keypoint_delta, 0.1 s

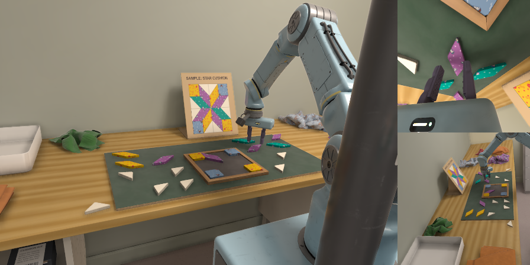R 214 351 997, -1 100 -1, -89 0 45, 38. Base. Camera 405, 1 32 95, 100 -4 0

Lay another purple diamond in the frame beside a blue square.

R500507508503501503501501500 B500500500
